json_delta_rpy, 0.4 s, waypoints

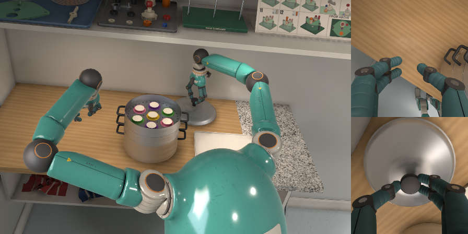R 635 -308 85, -1 -1 -100, -97 -23 1, 27, tips 0 -22 144, 12 22 146, -12 22 147. L 527 280 238, 42 0 -91, -1 -100 0, 26, tips 0 22 146, 12 -21 147, -12 -21 147. Base. Camera -539 596 1097, 65 -45 -61, -50 -86 10

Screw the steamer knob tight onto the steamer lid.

{"right": {"position": {"x": 0.2, "y": 0.0, "z": 0.1}, "rotation": {"roll": -0.4, "pitch": -0.1, "yaw": -18.1}, "grip": 0.10, "thumb": {"thumb_x": 0.0, "thumb_y": 20.3, "thumb_z": -7.9}, "index": {"index_x": 0.0, "index_y": -15.3, "index_z": -4.8}, "middle": {"middle_x": 0.0, "middle_y": -18.0, "middle_z": -6.4}}, "left": {"position": {"x": 0.0, "y": 0.1, "z": 0.0}, "rotation": {"roll": 0.5, "pitch": 0.1, "yaw": 0.0}, "grip": 0.20, "thumb": {"thumb_x": 0.0, "thumb_y": 0.1, "thumb_z": 0.0}, "index": {"index_x": 0.0, "index_y": -0.1, "index_z": 0.0}, "middle": {"middle_x": 0.0, "middle_y": -0.3, "middle_z": 0.0}}, "base": {"forward": -0.6, "left": -0.4, "turn_left": 0.0}}
